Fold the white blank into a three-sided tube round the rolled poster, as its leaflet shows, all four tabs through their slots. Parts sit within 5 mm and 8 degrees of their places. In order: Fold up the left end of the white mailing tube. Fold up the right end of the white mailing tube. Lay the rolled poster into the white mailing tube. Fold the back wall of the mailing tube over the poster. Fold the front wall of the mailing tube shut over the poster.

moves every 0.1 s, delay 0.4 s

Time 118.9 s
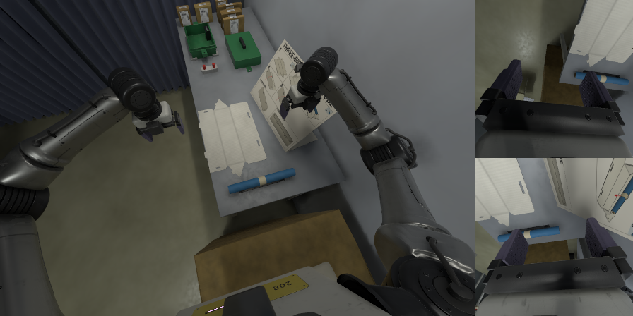C568 R553622348500600500596500527094e608607295 L439615320500600500596500527094e385577260

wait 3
Re500498499 Le500498500
L500501500
R500501500e501495498 Le500496499
Re501494497 Le500496499
Re501492496 Le500494499
Re501493497 Le500494499
Re501492497 Le500493499
Re501491496 Le501493499
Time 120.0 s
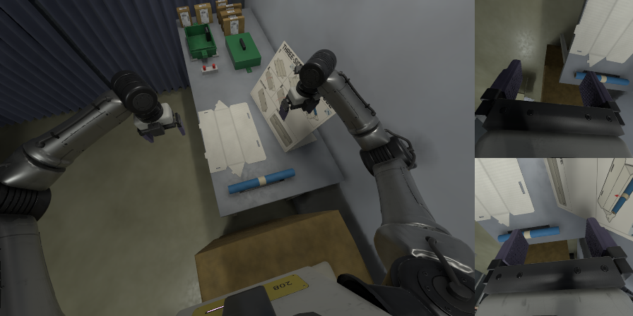C568 R553624348500600500596500527094e608608295 L439617320500600500596500527094e385578259

Re501489495 Le501492499
Re501488495 Le501491499
Re500488495 Le501490499
Re500487495 Le501490499
Re500486495 Le502489499
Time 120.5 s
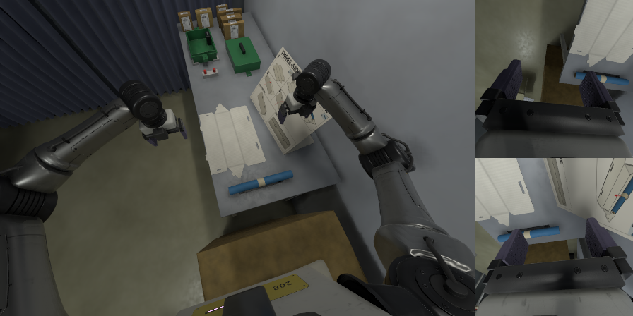C568 R553631348500600500596500527094e608611293 L439624320500600500596500527094e386582259

Re500485495 Le502489499
Re500485495 Le502489499
Re499486495 Le502489499
Re499486495 Le502489499
Re499486495 Le503489499
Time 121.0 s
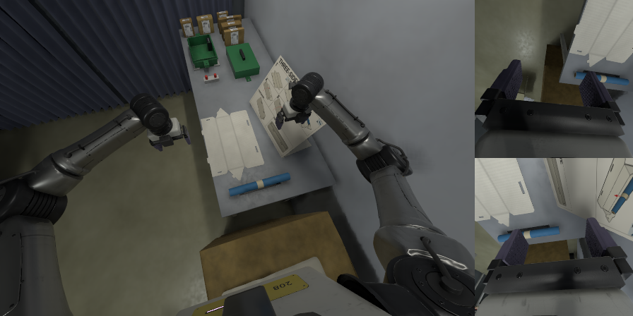C568 R553642348500600500596500527094e608615291 L439634320500600500596500527094e386587258

Re498485496 Le503489499
Re498485496 Le503488499
Re498485496 Le503488499
Re497486496 Le504489499
Re497485496 Le504489499
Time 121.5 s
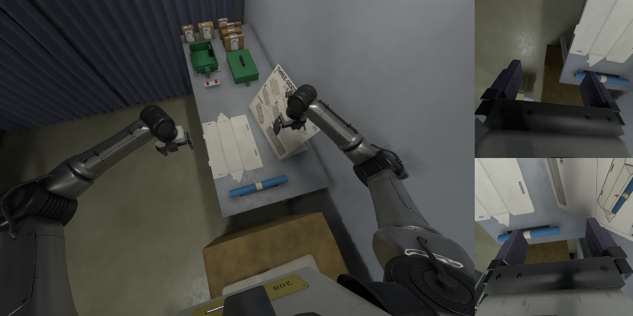C568 R553653348500600500596500527094e608618288 L439646320500600500596500527094e387592258

Re497485496 Le504488499
Re497485497 Le504488499
Re496485497 Le504489499
R500500500e496485497 Le505488499
Re495485497 Le505488499
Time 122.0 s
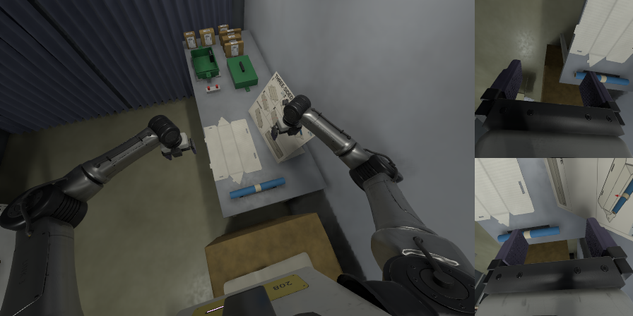C568 R553664347500600500596500527094e607622286 L439657320500600500596500527094e389598257

Re495485497 Le505488499
Re495485497 Le506488499
Re495484497 Le506488500
Re495486498 Le505489500
Re496488498 Le504491499
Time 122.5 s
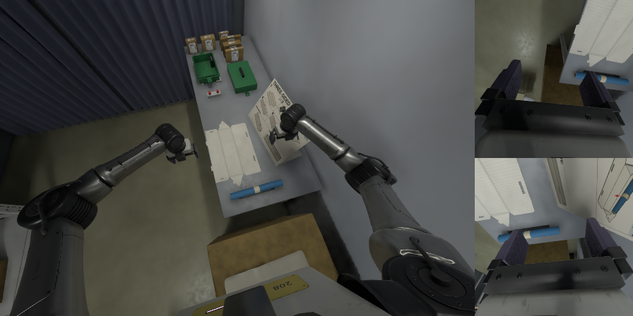C568 R553676348500600500596500527094e605625284 L439668320500600500596500527094e392603257

R500499500e496491499 L500499500e504493500
Re497491499 Le504493500
Re497492499 Le503494500
hold
Re498495499 Le502497500
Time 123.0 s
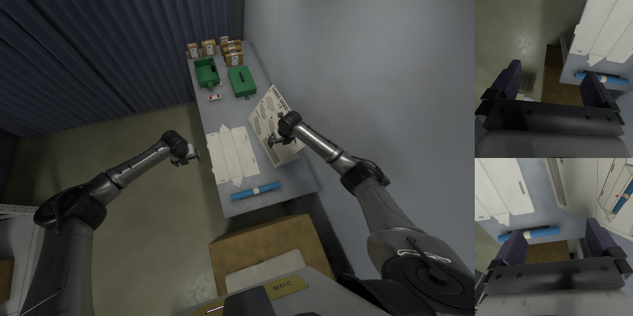C568 R553686347500600500596500527094e602628283 L439678320500600500596500527094e395607257

hold
hold
hold
hold
hold
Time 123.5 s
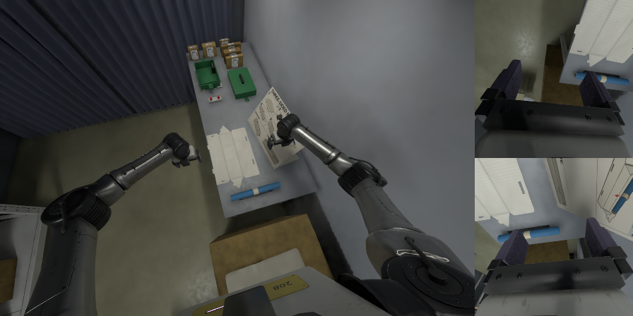C568 R553690347500600500596500527094e601629283 L439683320500600500596500527094e396609257

R493501480 L508502482
R486503459 L515505463
R482506446 L519508451e486506481
R482506448 L519508453e489506483
R482504451 L520506456e491507484
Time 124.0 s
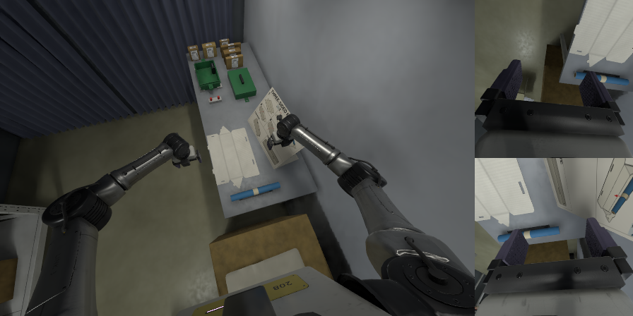C568 R553690347500600500596500527094e600629282 L440683320500600500596500527094e396609256

R482505450 L519508454
R483505449 L519507454
R484505449 L519507454
R485505448 L519507454
R486504448 L519507454e499511487
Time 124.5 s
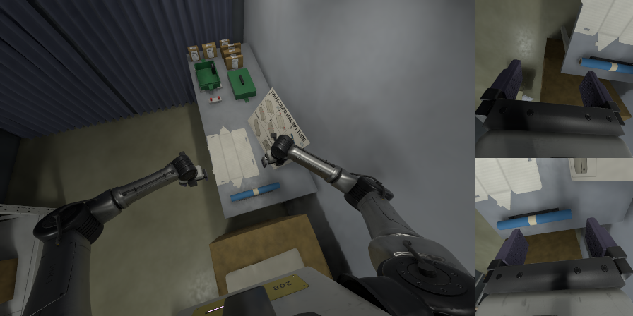C568 R544693321500600500596500527094e607634272 L450687296500600500596500527094e390613248

R488504448 L519507454
R489504448 L519507455
R491504447 L519507455
R492504447 L519507454
R494504447 L519507454e507516487
